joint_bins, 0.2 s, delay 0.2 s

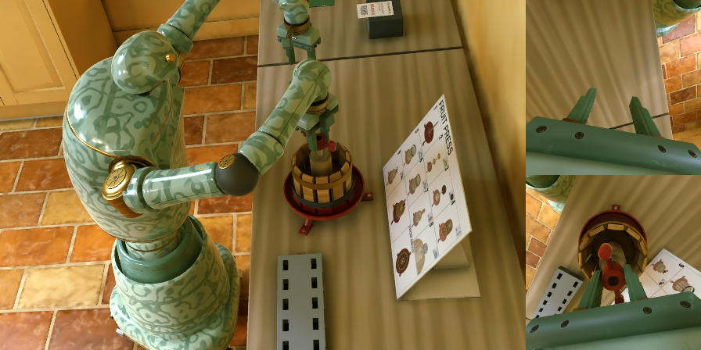R joints 127 18 -93 79 -111 122 -120, 549 -71 229, 0 0 -100, 64 77 0, 33. L joints 141 51 -112 105 -103 113 -107, 495 265 202, 0 0 -100, -86 50 0, 56. Torso joints 210. Base. Camera 661 -1294 1489, -14 66 -74, 99 6 -13

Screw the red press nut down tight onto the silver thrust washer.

125 129 128 131 127 125 131 54 128 128 128 128 128 128 128 130 128 128 128 128
